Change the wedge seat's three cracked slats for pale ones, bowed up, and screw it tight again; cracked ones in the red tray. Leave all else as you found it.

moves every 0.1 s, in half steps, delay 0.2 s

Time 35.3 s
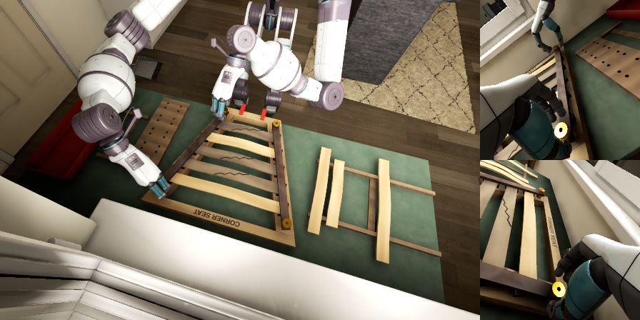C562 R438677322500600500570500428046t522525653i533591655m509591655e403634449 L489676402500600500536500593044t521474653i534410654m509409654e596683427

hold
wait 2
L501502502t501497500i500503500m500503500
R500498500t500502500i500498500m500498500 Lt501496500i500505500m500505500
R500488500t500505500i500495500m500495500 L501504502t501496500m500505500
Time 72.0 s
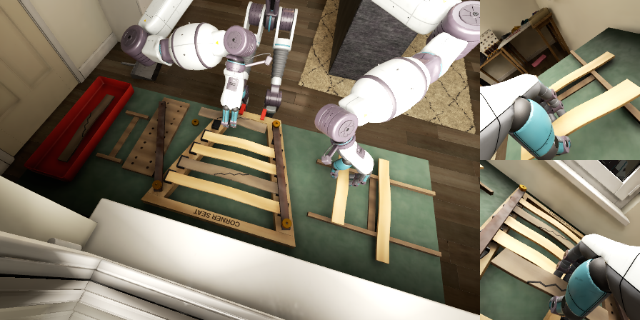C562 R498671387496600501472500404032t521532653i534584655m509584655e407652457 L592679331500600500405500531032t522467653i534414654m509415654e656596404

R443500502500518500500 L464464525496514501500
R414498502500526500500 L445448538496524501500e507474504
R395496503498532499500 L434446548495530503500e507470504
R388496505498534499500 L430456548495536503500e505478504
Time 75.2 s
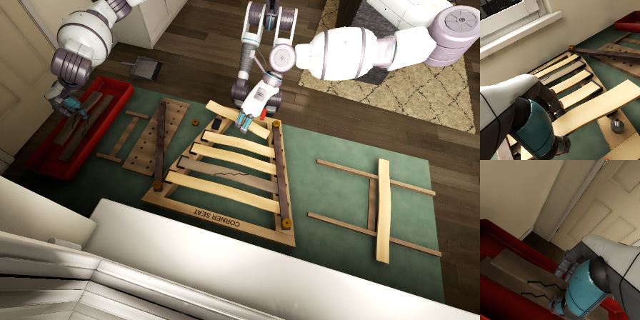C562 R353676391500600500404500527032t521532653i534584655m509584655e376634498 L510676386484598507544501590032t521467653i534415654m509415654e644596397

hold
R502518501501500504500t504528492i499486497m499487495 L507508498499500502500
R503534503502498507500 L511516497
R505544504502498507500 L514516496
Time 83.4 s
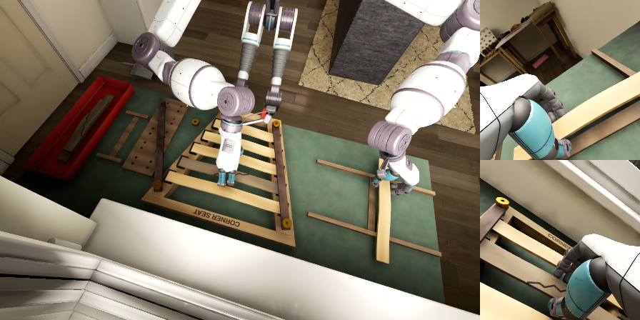C562 R498682335500600500472500404036t522530653i533586655m509587654e423648440 L634691327500600500405500531039t521472653i533414654m509412654e675598421

Rt501515497i499491498m500495498 Lm500504500
Rt502525493i499487496m500491496 Lt501495499i500505499m500501500
R500498500501500502500t502527492i498486496m499489496 Lt502483497i499510498m500504498
R502490501503500505500 L500498500t502474494i499514497m500508497
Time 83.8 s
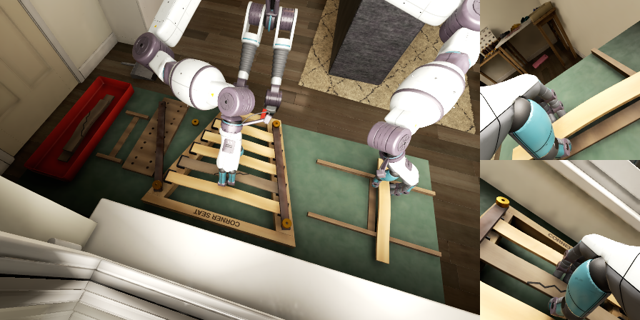C562 R498682335500600499472499404034t522530653i534584655m509585654e423648441 L634691327500600500405500531037t521472653i534414655m509416654e675598421

R502486499504500507500 L500478500t502474493i498513497m500510496
R501486498502500507500i499485496 L500456500t502475493i498514496m499511496e505480504
R493490502501500504500 L500442500i498515496
R486494504t502519495i499489497m500491497 L500446500
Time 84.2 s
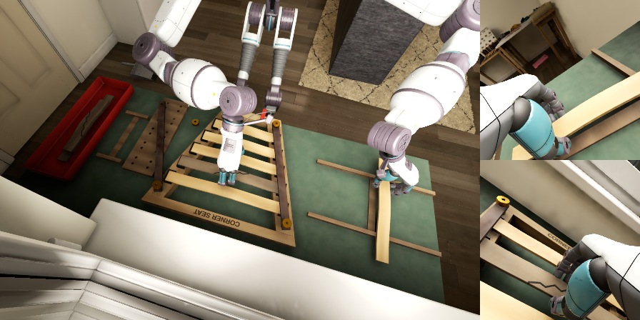C562 R498681335497600501472500404032t521532653i533584655m508585654e424647439 L634690327500600500405500531032t521469653i534416655m509416654e675598421

R486504504499500498500t501507499i499496499m500497499 L498466499
R493512502500500494500t500499500i499500500m500501500
R498516501499500496500i500501500 L500500500
R500512500t500505499i500498499m500499500
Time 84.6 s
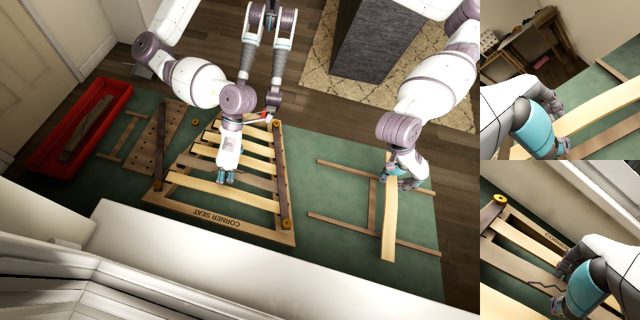C562 R496680336496600501471500404033t521531653i534584655m509585654e423647439 L634680327500600500405500531032t521469653i534417655m509416654e677594423

R500512500t501516497i500493499m500494499
R498506499t502525494i499488497m500490497
Rt503528492i498486496m500488496
Ri498486496
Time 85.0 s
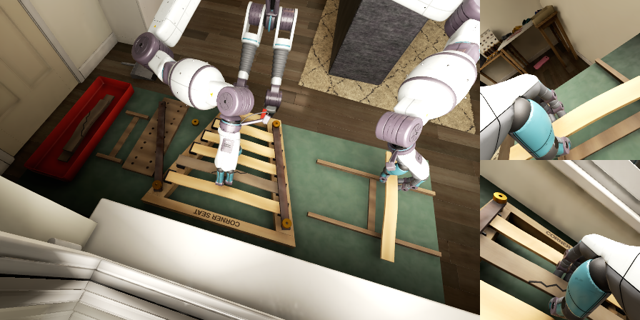C562 R496682336497600500471500404034t521531653i534585654m509585654e423648441 L634680327500600500405500531032t521469653i534417655m509416654e677594423

hold
R498502501
R496496501501500502500
R493490502503500505500
R486488504503500505500
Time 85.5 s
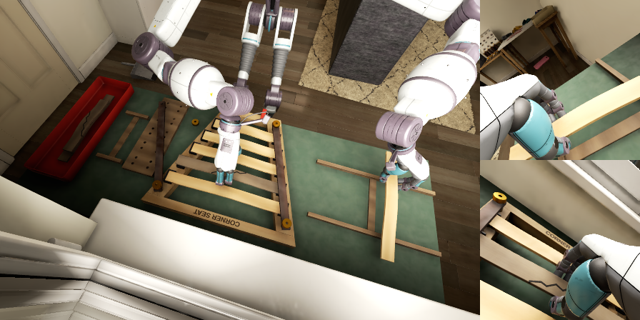C562 R496682336497600500471500404032t521532653i534584654m509585654e422648441 L634680327500600500405500531032t521469653i534417655m509416654e677594423

R477488506501500504500e483484501
R471490508
R468488510
R470482510
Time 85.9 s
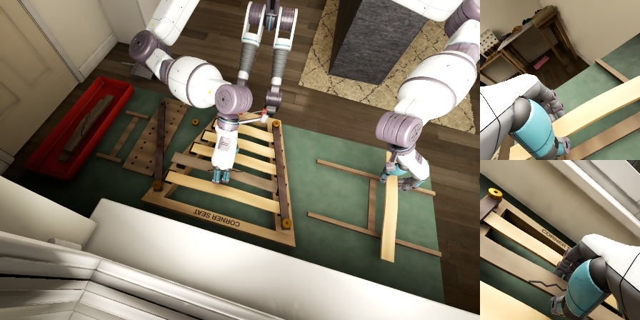C562 R492680337494600501471500404032t521532653i534584654m509585654e421646441 L634680327500600500405500531032t521469653i534417655m509416654e677594423

R473470509501500498500
R479460507499500496500
R484458504499500496500
R491474504
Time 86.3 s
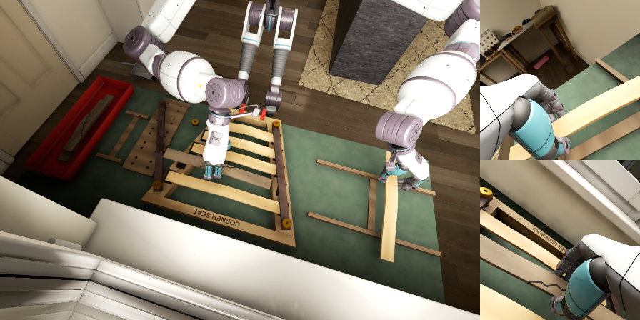C562 R486676339495600501471500404032t521532653i534584654m509585654e416645443 L634680327500600500405500531032t521469653i534417655m509416654e677594423

R498490501
hold
hold
R474498511500510500500 L477484502498506501500
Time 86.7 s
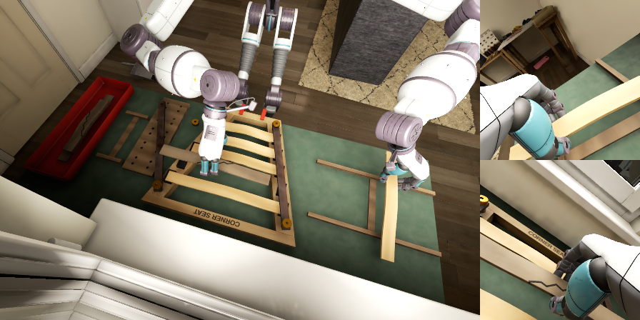C562 R484671339496600501471500404032t521532653i534584654m509585654e414643444 L634680327500600500405500531032t521469653i534417655m509416654e677594423

R443498523500520500500e467498528 L453466505493512502500
R413498535499528498500e452498542 L427448508488520505500
R397498541499534498500e448498550 L412442508488524505500
R392498544500538500500e450498552 L402450509490530505500
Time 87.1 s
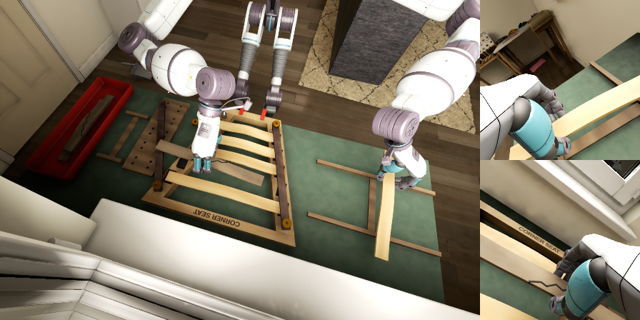C562 R477671342497600501463500407032t521532653i534584654m509585654e411643446 L628676327499600497407500536032t521469653i534417655m508416654e677593423

R392498544500538500500e454496551 L398466508494534507500
R392498544500536500500e456496552 L400484507496536505500
R392498544500536500500e458496552 L403494505498538506500
R392498544502538501500e461492549 L403500505498538506500
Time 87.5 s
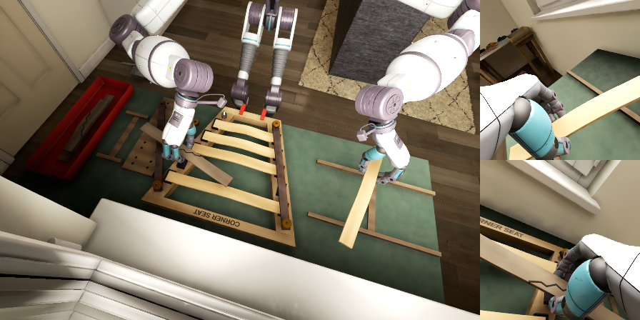C562 R455671351498600501440499420032t521532653i534584654m509585654e401643457 L607667329494599492417499556032t521469653i534417655m508416654e676591422

R392496544502538501500e461490547 L403500505499540504500
R392496544499538502500e463490550 L405502506499540504500e478498477
R392498544499538502500e465490550 L407502506499538504500e477498479
R392496544500536500500e467488549 L405498506498538506500e476498476
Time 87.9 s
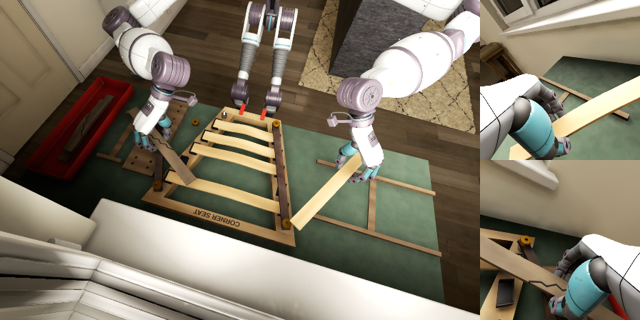C562 R433670360499600501421500438032t521532653i534584654m509585654e392641468 L587666330490599494436498576032t521469653i534417655m508416654e671590417

R392498544500536500500e470488547 L405500506498538506500e474502476
R392498544500538500500e472486546 L405500506498540506500e472502475
R392498544500538500500e473484544 L405500506498540506500e470502475
R392498544500538500500e475484543 L405502506499538504500e466502474
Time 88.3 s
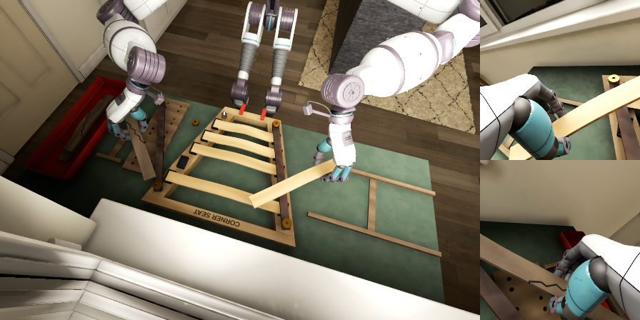C562 R411670369499600500408499461032t521532653i534584654m509585654e385639479 L567666332486599496459497591032t521469653i534417655m508416654e666590412

R392496544500536500500e478484540 L405502506499538504500e465504471
R390496543500536500500e479482538 L403500503498538506500e462502472
R392500544500536500500t504526493i499487497m499488496e481484536 L405502504500540506500e460504472
R392496544499538502500e482484532 L405500504498538506500e458504471
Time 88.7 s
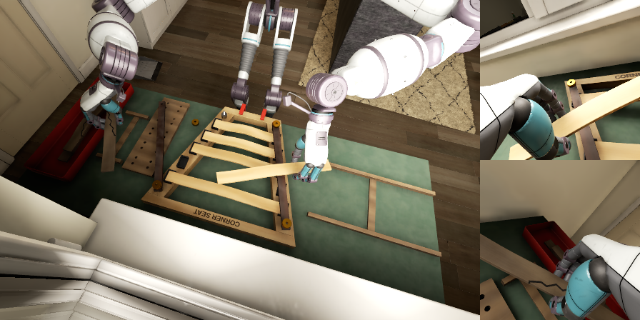C562 R388669378500600500401500487032t521532653i534584654m509585654e380636488 L547667333483599500485498599032t521469653i534417655m508416654e659590406

R394496544499538502500e485484529 L405500506498538506500e454504470
R396502543500536500500e486486525 L403500505499538504500e451504469
R403508539500532500500 L403498503499540504500e448502471
R433526529502522501500 L405502504498538506500e450506473
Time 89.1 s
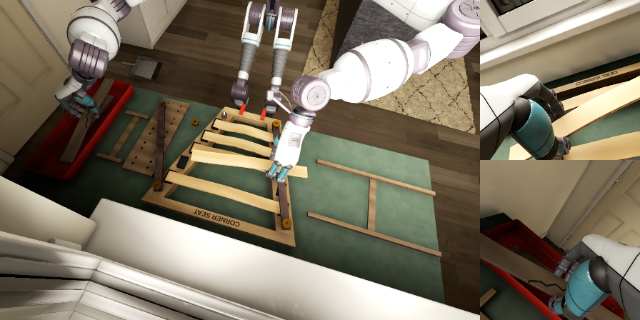C562 R366669387500600500401500514032t522532653i534585655m509585654e376633495 L527667335481598504513498599032t521469653i534417655m508416654e650591400

R466536515501512502500 L414506502498534506500e451508475
R491530504499504502500 L437524503501526504500t503475493i498515496m500510497e456512479
L463540500501516502500
L484548499
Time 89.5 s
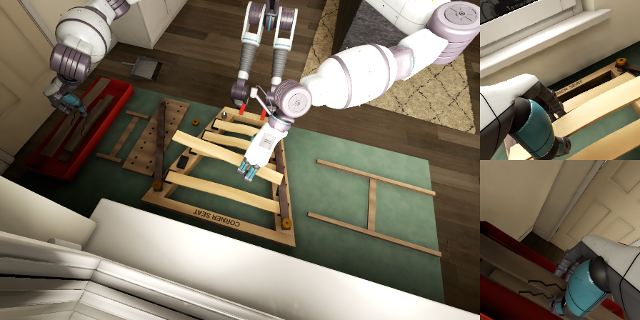C562 R354675392500600500404500528032t522532653i534585655m509585654e375632499 L508668336481598509538499592032t521469653i534417655m509416654e638592394

R502496501 L496544501499502502500
L500528500
hold
hold
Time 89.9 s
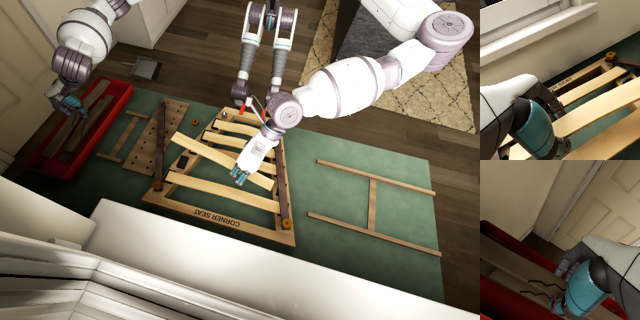C562 R354675392500600500404500527032t522532653i534585655m509585654e375633499 L505677336481598510543499590032t521469653i533417655m509416654e634596392

hold
R499516502501500504500 L506508500499498502500
R499534502502500509500 L513516499
R500544500502498509500 L515516498
R500542500500498506500 L512508495
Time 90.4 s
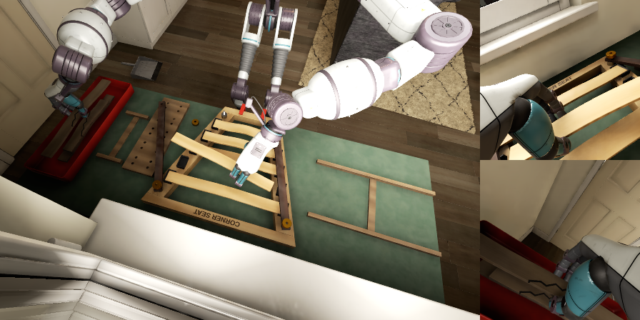C562 R354676392499600500404499527032t522532653i534585655m509585654e375633499 L505678336480598510543500590032t521469653i533417655m509416654e634597392

R500538500 L511502497
R500532500t502520495i498490498m499491497 L509500498
R500520500t501507499i499496499m500497499 L506494500e504490501
Rt500499500i501500500m500501500 L504490499
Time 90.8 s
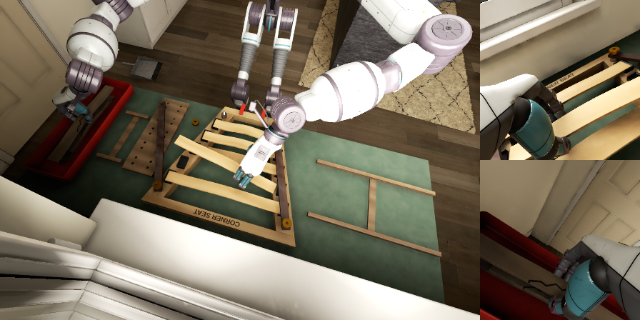C562 R354685392495600501404495526032t522532653i534585655m509585654e376636500 L508680335480597510542500591032t521469653i533417655m509416654e636599393

Ri501501500 L507490498
Rm500501500 L509498498
Rt500499500i500501500m500501500 L505504497498496499500
Rt500498500i499503500m500503500 L500506500499490498500
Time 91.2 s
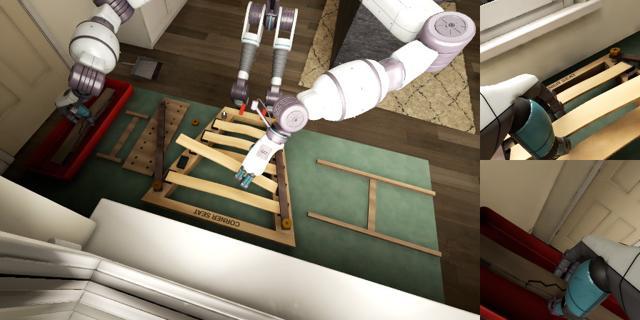C562 R354687392495600500404495526036t522530653i535586655m509586654e377637500 L509679335480597510542500591032t521469653i533417655m509416654e637597394

Rt500494500i499505500m500505500 L498504501499488498500
Rt500496500i499504500 L499502502499488498500
Ri500501500m500502500 L501504498499492496500
Rm500499500 L501506496499494496500
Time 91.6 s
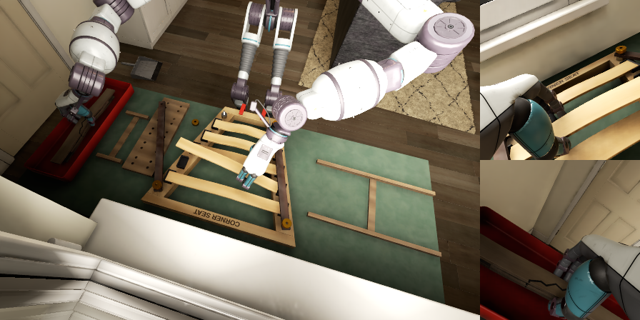C562 R354687392495600501404495526041t522528653i534589655m509589654e377637500 L510680335480598508537500593032t521469653i533417655m509416654e637598394

Rt499500500 L501506490498494493500t506475493
L499506489498494493500
L495506488498494493500
L496506491497494495500
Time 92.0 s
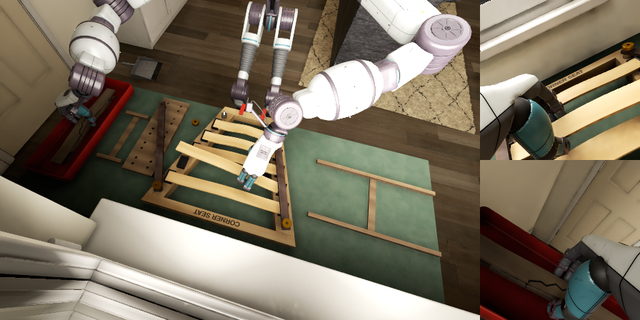C562 R354687392495600501404495526045t522525653i534590655m509590654e377637500 L510681334483598506532500595032t520469653i533417655m509416654e635599393

L498502493499494498500
L501500498
hold
hold
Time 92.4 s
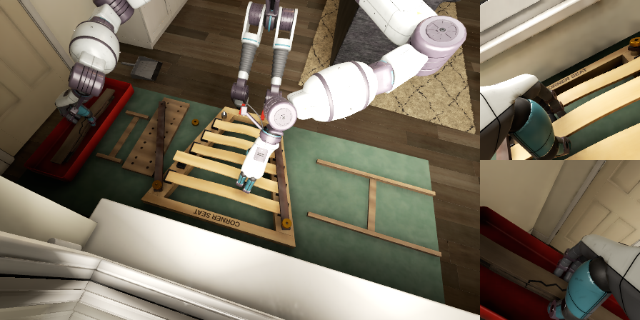C562 R354687392495600501404495526044t521525653i534590655m509590654e377637500 L509682332487599504529500596032t521469653i533417655m509416654e631599391

R500472500499494498500 L507502498499500498500
R501444502500484494500 L513504498497500495500e502492501
R507428504500474494500 L516504496e504492501
R515438506502466494500t500502500i500497500m500499501 L515502498
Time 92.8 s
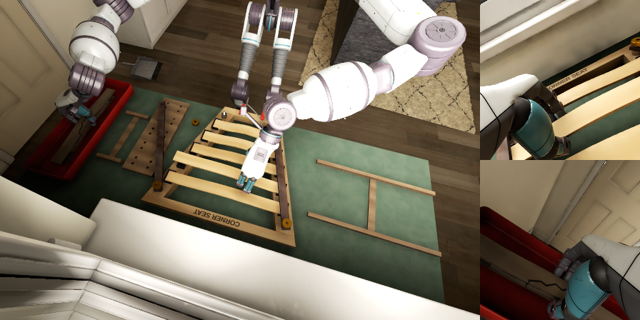C562 R354686392495600500403495525044t521525653i534590655m509590654e376637500 L510682332487599503528500596032t521469653i534417655m509416654e631599391

R523456509501460496500t500505500i500495500m500495501 L513502498501500498500
R524470509501460496500t500502500i500498500m500499500e478458548 L509500496
R526484510499460498500t501508499i499495499m500496499e482464549 L503502497499498498500
R526488510499460498500t500501500i500499500e484466547 L500504500497498495500
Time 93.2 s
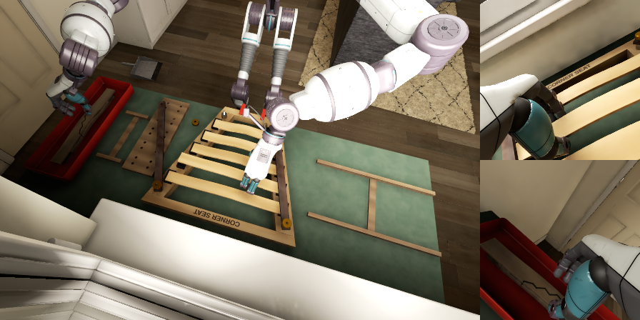C562 R356673393498600500400498503041t521527653i534588655m509589655e372629507 L513683331489599503529501596032t521469653i534417655m509416654e633598392

R530496511501460498500t500504499i500496499m500497499 L498504499499498496500
R530496511501460498500t500499500i500501500m500499500 L499504498501496498500
R530498511499460498500 L498504499501500498500
R530496511498460499500 L501506504499504498500t503481495i499512497m499507498
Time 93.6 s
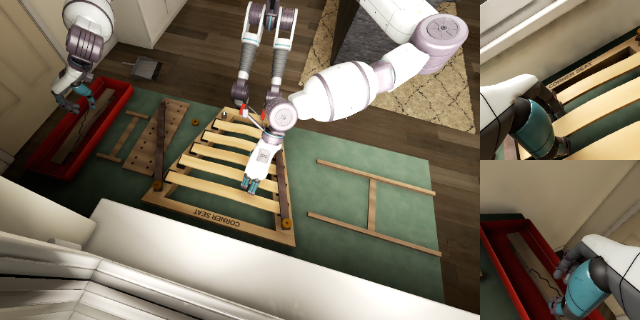C562 R362670395499600500403499474033t522531653i534585655m509585654e369622516 L513683331492600501528501596032t521469653i534417655m509416654e632598391

R530498511500460500500 L499506504t501493499i500504499m500502499
R531498509501460498500 L498506501t500501500i499500500m501500500
R529498508499460498500 L498506499502498499500i499500500m500499500
R528498510499460498500 Lt500501500i500499500m500499500
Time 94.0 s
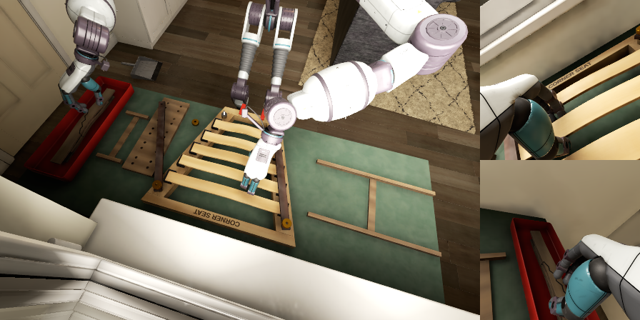C562 R369670398499600500415499448034t522531653i533585654m509585654e367615525 L513684331493600500529502596032t521469653i534416655m509416654e631598391

R530500511501460498500 Lm500498500
R530500511501460498500 L500502500t500502500i500497500m500496500
R528500510498462499500 L500480500t500503499i500496499m500495500
R528498510498462499500 L503454503t501500500i500500499m500498501e512474503
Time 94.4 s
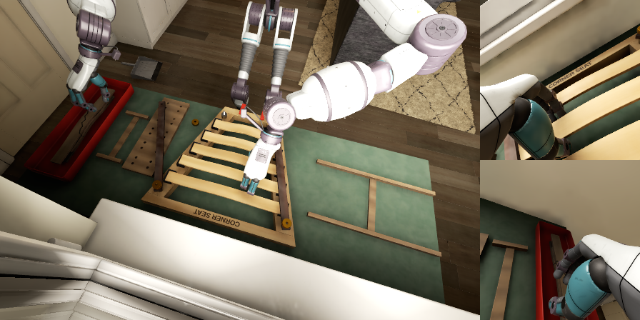C562 R375669400499600500433500426034t522531653i533585654m509585654e365608532 L513684331494600500528501596036t521472653i534415655m509415654e631598391

R530498511499460498500 L520432518501502498500t500498500i500502500m500501500e530458511
R530498513501460498500 L542428535501504498500i500501500e552454521
R530498511501460498500 L564442552499506498500t500498500e570462533
R528496510500460500500 L576460561499506496500m500501500
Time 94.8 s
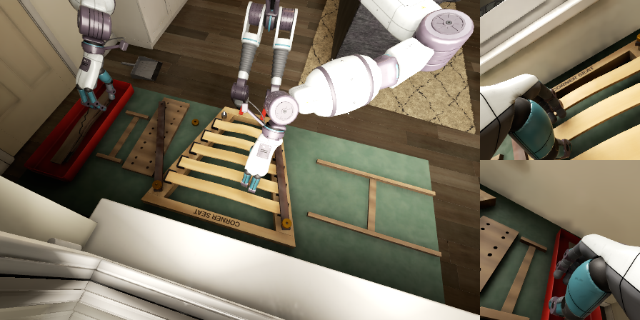C562 R381669402499600500456500410034t522531653i533585654m509585654e365600538 L515676332494600501528501596039t521472653i534413654m509412654e633594392

R529498508500460500500 L581472565501506496500
R528500510500462500500 L581474565502506494500
R528500510499462498500 L579474564502506494500i500501500e583484557
R528500510498460499500 L575474563501506496500e573478556
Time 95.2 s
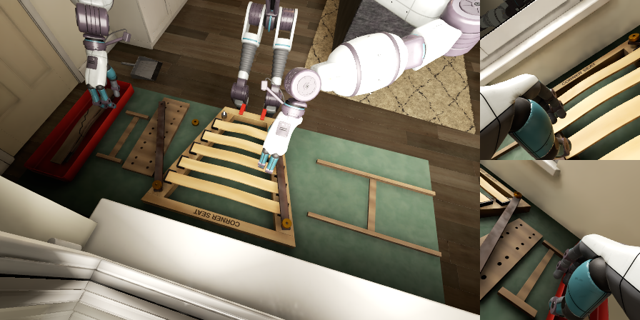C562 R387669404499600500484500401034t522531653i533585654m509585654e365596541 L529666343496600500532502595036t521471653i534413654m509414654e650588400

R526500510500460500500 L564478554501506496500e562486551
R528504510502460501500 L549488541e549496541
R525494507500460500500 L526488520
R528504510500460500500
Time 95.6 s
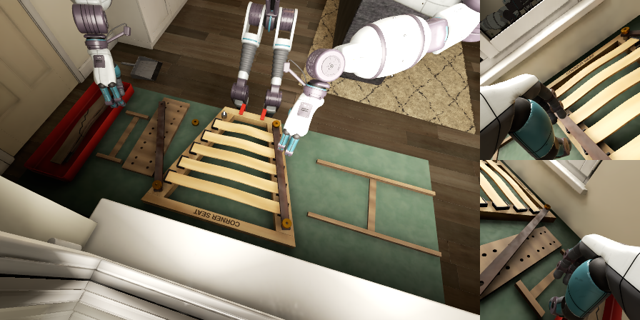C562 R394669407499600499512499401034t522531653i533585654m509585654e365594542 L545661356499600499536501593036t521471653i534414654m509414654e665585412

R527500508500462500500
R527500508500462500500
R528500510500460500500
R528500510500460500500
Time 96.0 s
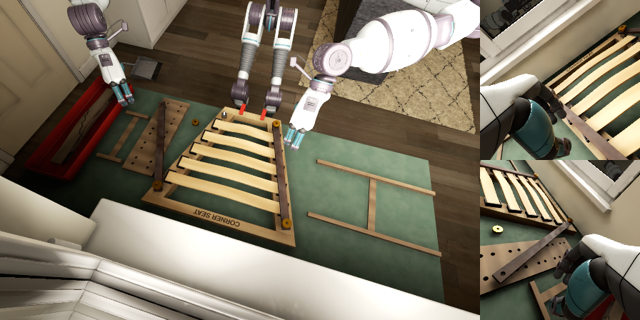C562 R399669408499600498540499408034t522531653i533585654m509585654e365595542 L548660359499600500537500593036t521471653i534414654m509414654e668585415

R528502510500460500500
R526502510499460502500
R528502510499460502500
R527500508500460500500
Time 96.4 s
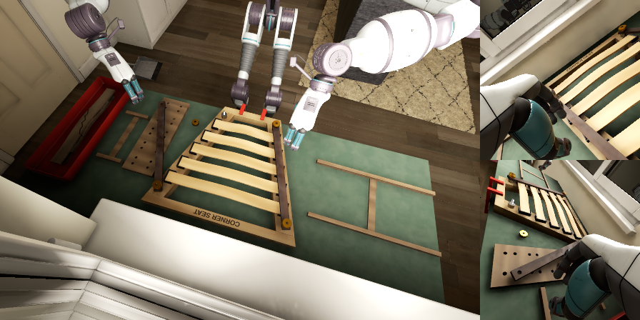C562 R405668410499600497564498423034t522531653i533585654m509585654e365599539 L548660359500600500537500593036t521471653i534414654m509414654e668585415

R529500508500460500500e501528475
R526500510501460502500
R528500510501460502500
R528502510502460501500
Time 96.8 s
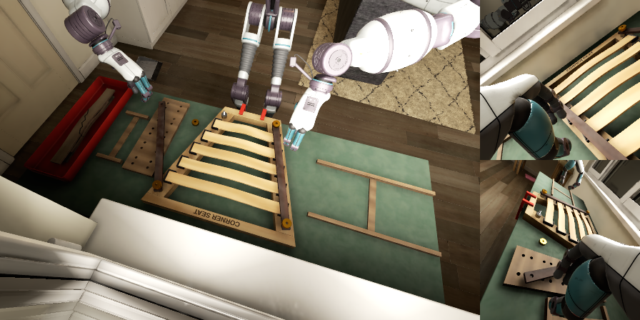C562 R411669412499600496583498445034t522531653i533585654m509585654e365604535 L548660359500600500537500593036t521471653i534414654m509414654e668585414

R529502508500462500500
R529504508500462500500
R528508510499460502500
R528512510501460502500
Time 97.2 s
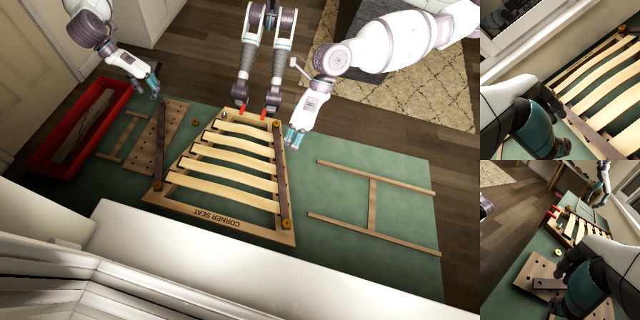C562 R417669414500600495596499470034t522531653i533585654m509585654e366611529 L548660359500600500537500593036t521471653i534414654m509414654e668585414

R528520510501460502500
R527532508502462501500
R519546506500472500500e508526473
R512552503500484500500e506520485
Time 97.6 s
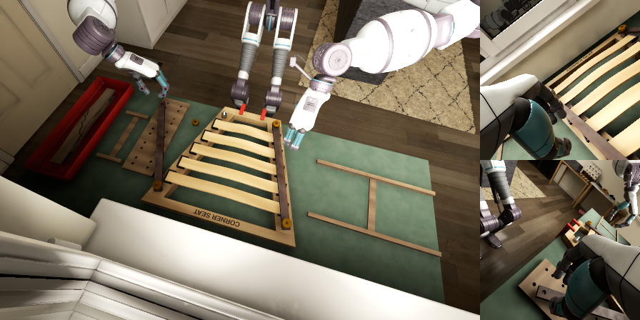C562 R422671416500600494600500499034t522531653i533585654m509585654e367618522 L548660359500600500537500593036t521471653i534414654m509414654e668585414

R505534504 L500498500
R501514502
hold
hold
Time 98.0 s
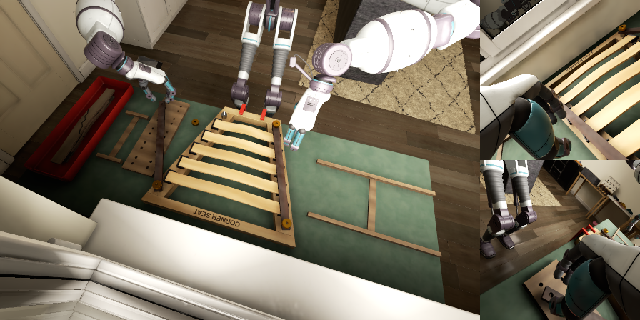C562 R425680417501600494599500513034t522531653i533585654m509585654e369623519 L548660359500600500537500593036t521471653i534414654m509414654e668585414

R498514499
R496528499500498500500
R496536499
R496532499499498502500t500501500i500499500m500499500
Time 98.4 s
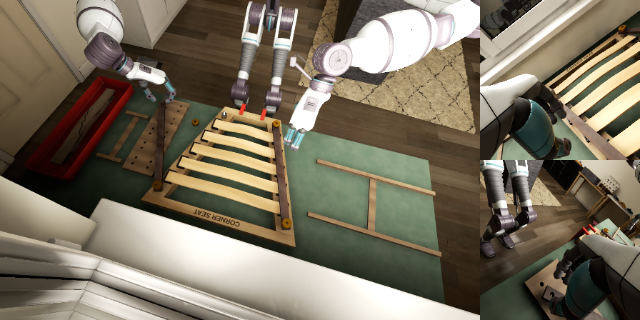C562 R425681417501600494599500513034t522531653i533585654m509585654e369623519 L548660359500600500537500593036t521471653i534414654m509414654e668585414

R498522499t500504500i500496500m500496500
R498512499m500496500
Rt500504500i500495500m500495500
Rt499503500i500495500m500495500
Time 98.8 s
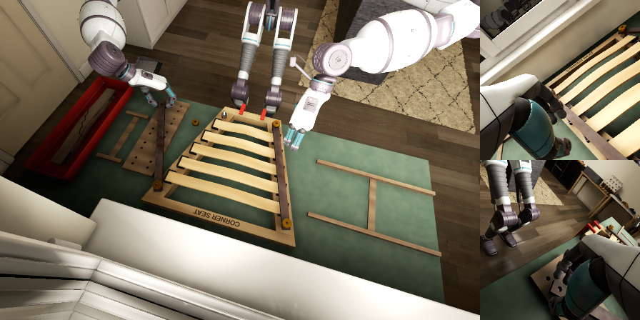C562 R424687417500600494599500514031t522532653i533584654m509584654e370626519 L548660359500600500537500593036t521471653i534414654m509414654e668585414

Rt499503500
Rt500498500i500495500m500501500
Rt500505499i500498499m500498499
Rt501516496i499494498m500493497
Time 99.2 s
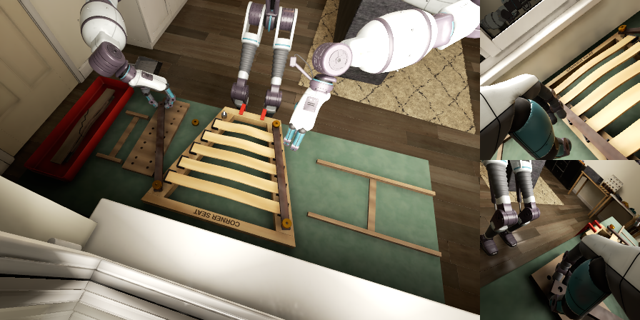C562 R424688417500600494599500514024t521535653i534579655m509579655e370626519 L548660359500600500537500593036t521471653i534414654m509414654e668585415

R500498500t503527491i498490496m499488495
R500494500502500501500t503527491i498488496m499488495
R501486498504500499500t503527491i498487496m499487495
R502480499506500500500t503525492m499486495
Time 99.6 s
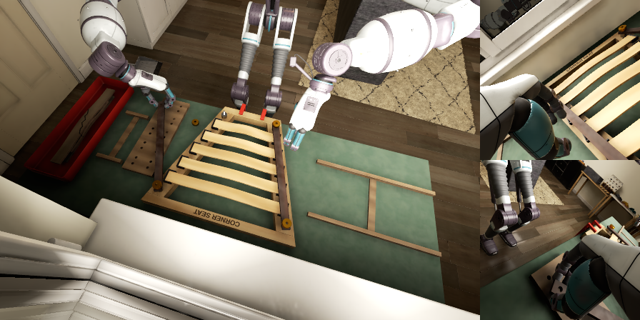C562 R424687417500600494599500514020t522537653i533578654m509578654e370626519 L548660359500600500537500593036t521471653i534414654m509414654e668585415

R511472499508504500500
R525466501510508501500
R543468502510514501500
R560472501508518500500
